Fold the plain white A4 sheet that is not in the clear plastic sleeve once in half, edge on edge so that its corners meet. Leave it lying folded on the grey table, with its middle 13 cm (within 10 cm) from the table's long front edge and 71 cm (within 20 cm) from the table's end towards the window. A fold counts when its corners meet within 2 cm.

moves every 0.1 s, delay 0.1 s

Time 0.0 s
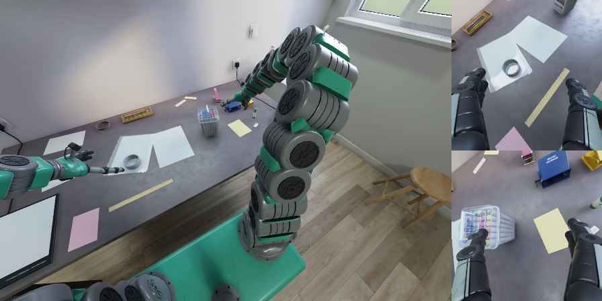C550 R513635449465582545593527524126t500425646i512574647m488574647e550538370 L379624339515573566591516462126t500575645i512426647m488426647e378534244

hold
L501501504500501501500
L504503509499502502500
L510509520497504504500
L517514532495507507500
L523519543493510510500
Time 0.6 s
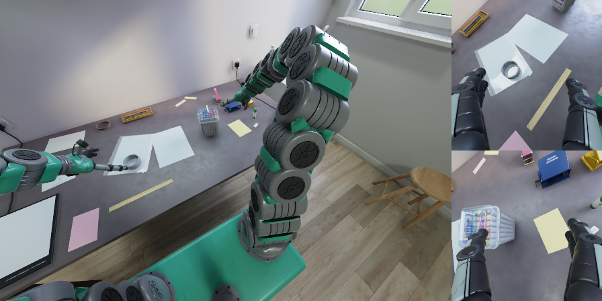C550 R513635449465582545593527523126t500425646i512574647m488574647e550538370 L382627347514577563588519456126t500575645i512426647m488426647e380533255

L526522549492511511500
L526523553492511512500
L527523555492511512500
L528524555492512513500
L528524554492512512500
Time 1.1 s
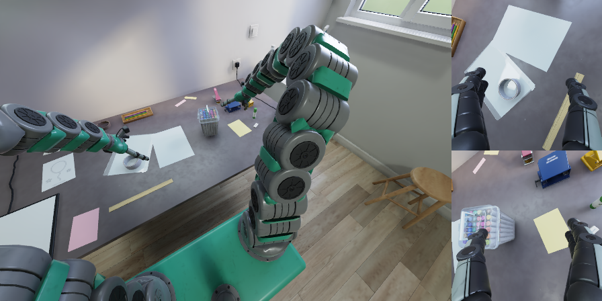C550 R513635449465582545593527523126t500425646i512574647m488574647e550538370 L396639373509588547572527436126t500575645i512426647m488426647e396533296

L527524554492512512500
L526523554492511512500
L526523551493511512500
L524521547494510511500
L519517536495508508500
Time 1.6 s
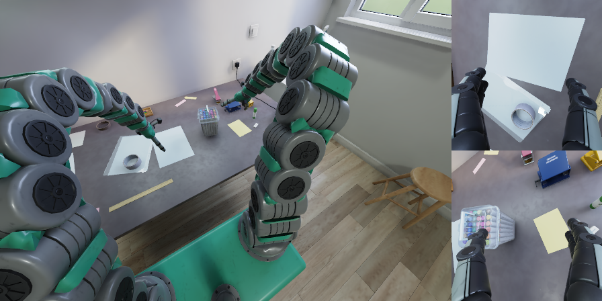C550 R513635449465582545593527523126t500425646i512574647m488574647e550538370 L409650399499594533551529419126t500575645i512426647m488426647e419543329

L513512525497505506500
L506505513499503503500
hold
hold
L500501500
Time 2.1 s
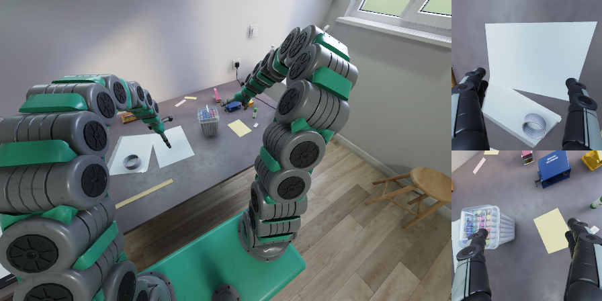C550 R513635449465582545593527523126t500425646i512574647m488574647e550538370 L413653406495595530545529416126t500575645i512426647m488426647e424548336

L500501500
hold
L500501500499500500500
L499507503497500500500
L498514507494500499500
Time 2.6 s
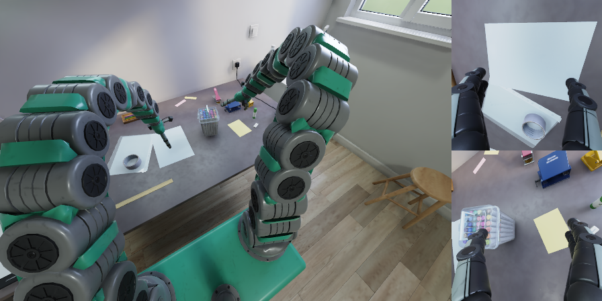C550 R513635449465582545593527523126t500425646i512574647m488574647e550538370 L413655406496596529545528415126t500575645i512426647m488426647e424549337

L498523512489500498500
L498529516486500498500
L498535516485500498500
L498533514486500498500
L498531511489500498500
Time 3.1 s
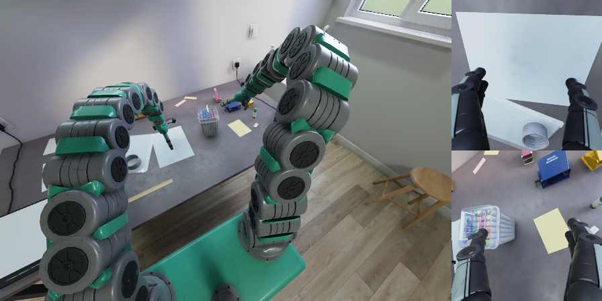C550 R513635449465582545593527523126t500425646i512574647m488574647e550538370 L412669413499600506546506411126t500575645i512426647m488426647e421568354

L499528507494500499500
L500523502
L500516501500500500500
L500512500
L500508500
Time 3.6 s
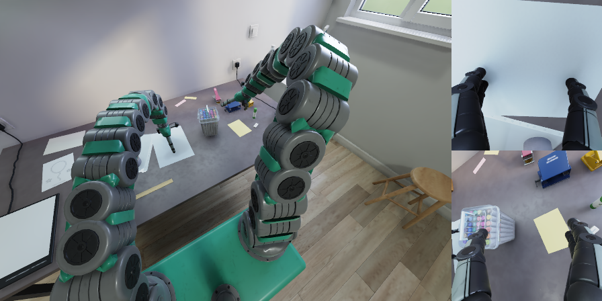C550 R513635449465582545593527523126t500425646i512574647m488574647e550538370 L411680414500600500546500411126t500575645i512426647m488426647e419579360

hold
L500503500
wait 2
Lt500499500
Lt500493500i500506500m500506500
L500502499t500488500i500512500m500512500
L500501499t500486501i500512500m500512500
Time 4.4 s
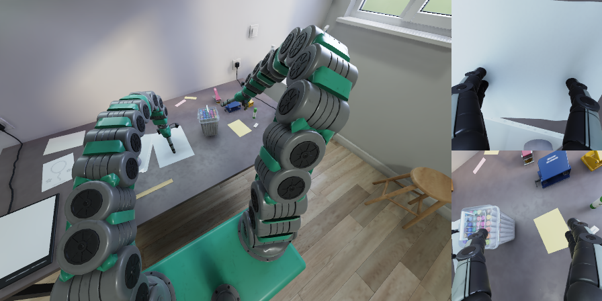C550 R513635449465582545593527523126t500425646i512574647m488574647e550538370 L411680415500600500546500411124t500571645i512430646m488430646e419579360

Lt500488500i500512500m500512500
L500501500t500491500i500512500m500512500
Lt500493500i500513500m500513500
L500501500t500494500i500513500m500513500
Lt500494500i500513500m500513500
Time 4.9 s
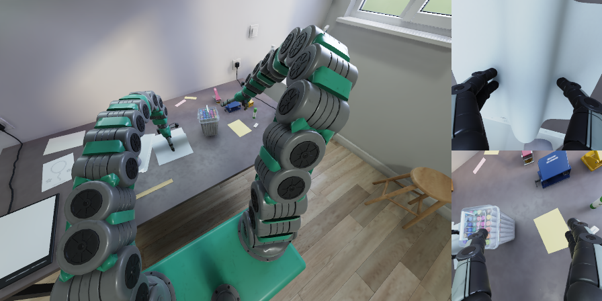C550 R513635449465582545593527523126t500425646i512574647m488574647e550538370 L411680415500600500546500411093t500558645i512448646m488448646e419579360

Lt500493500i500513500m500513500
Lt500492500i500513500m500513500
Lt500491500i500513500m500513500
Lt500491500i500512500m500512500
Lt500490500i500512500m500512500
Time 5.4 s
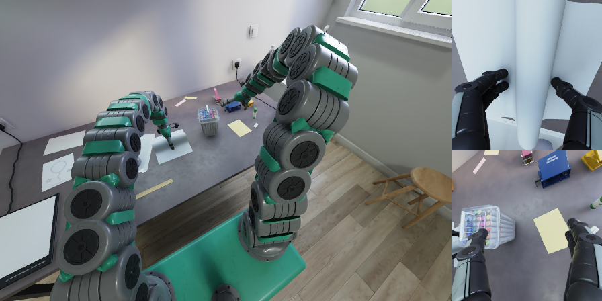C550 R513635449465582545593527523126t500425646i512574647m488574647e550538370 L411680415500600500546501411064t500547645i512465646m488465646e419579360

Lt500491500i500504500m500504500
Lt500489500i500504500m500504500
Lt500488500i500503500m500503500
Lt500499500i500500501m500500501
Lt500497500i500504500m500504500
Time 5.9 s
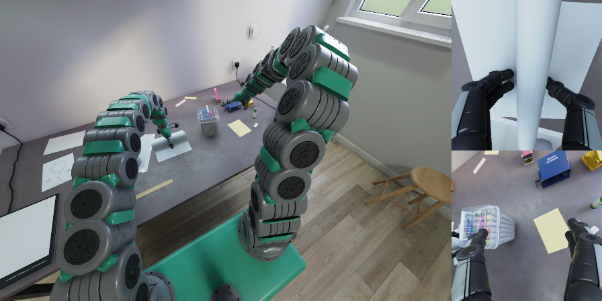C550 R513635449465582545593527523126t500425646i512574647m488574647e550538370 L411680415500600500546500411044t500533645i512472646m488472646e419579360

Lt500495499i500507499m500507499
Lt500492499i500508499m500508499
Lt500492499i500507499m500507499
Lt500493499i500506499m500506499
Li500505500m500505500
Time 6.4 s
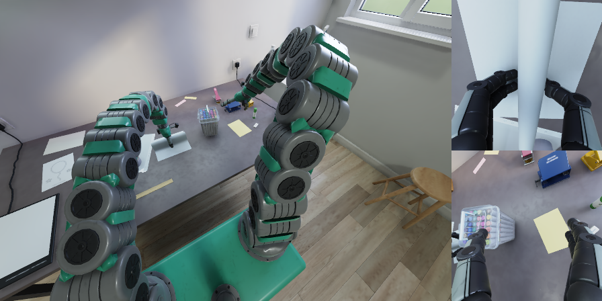C550 R513635449465582545593527523126t500425646i512574647m488574647e550538370 L411680414500600500546500411029t500526644i512480645m488480645e419579360

L500499500t500496500i500504500m500504500
L500495500t500496500i500504500m500505500
L500491500t500496499i500505499m500505499
L500488500t500495499i500505499m500505499
L500487500m500504499
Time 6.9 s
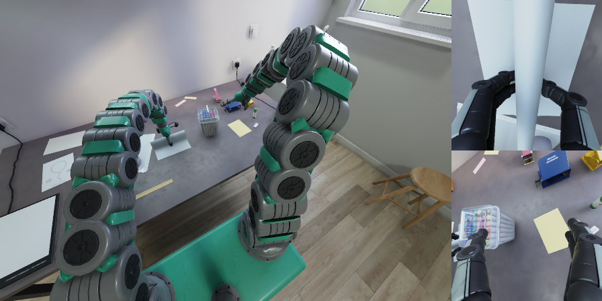C550 R513635449465582545593527523126t500425646i512574647m488574647e550538370 L411677414500600500546500411016t500520643i512487645m488487645e419577359

L500486500t500497500i500503500m500503500
L501485500t500497500i500503500m500503500
L504481498503500501500i500503500
L508476496506500501500t500497500i500503500m500503500
L512470495508500501500t500497500i500503500m500503500
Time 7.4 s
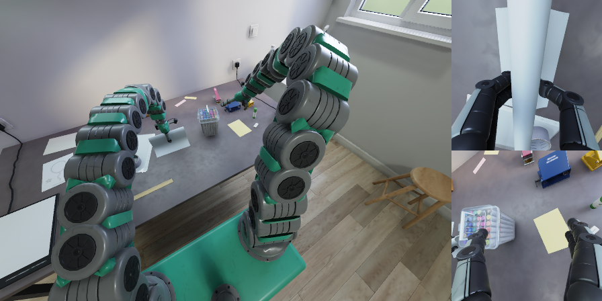C550 R513635449465582545593527523126t500425646i512574647m488574647e550538370 L413668414499600505546505411008t500515643i512491644m488491644e421568355

L513470494508500501500i500503500m500503500
L513470495508500501500t500497500i500503500m500503500
L511477494506500501500i500503500m500503500
L507485498504500501500t500497499i500503499m500503499
Lt500497499i500503499m500503499
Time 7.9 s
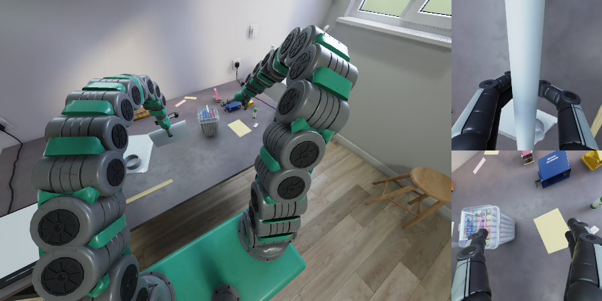C550 R513635449465582545593527524126t500425646i512574647m488574647e550538370 L418655412497599517546516412000t500512643i512495644m488495644e427554346

L500501500500500500500
Li500502500m500502500
Lt500498500
Li500502500m500502500
hold
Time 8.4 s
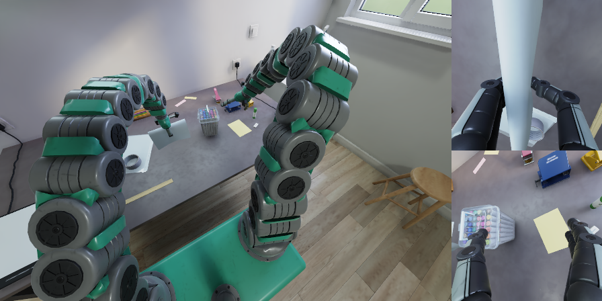C550 R513635449465582545593527523126t500425646i512574647m488574647e550538370 L419655412497599517546516412000t500511643i512496644m488496644e427554346

Lt500497499i500503499m500503499
R500500499500499500500 L501500499501501500500
R501501497501497500500 L506500497502504500500
R502502494502493500500 L513500495503508499500
R503504489503486500500 L524499491507515499500
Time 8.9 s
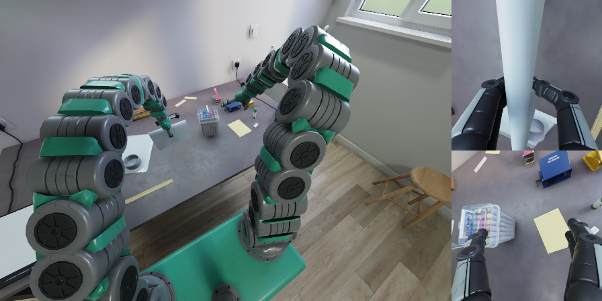C550 R513636447463582544592527528126t500425646i512574647m488574647e553539369 L421655411499598519541518410000t500510643i512497644m488497644e429553344

R504506485504479500500 L534500486509521498500
R506508481505474500500 L541501483511525498500
R507509479506472500500 L544502482511527498500
R507509477506470500500 L545502481512528497500
R507509478506470499500 L545503481512528497500
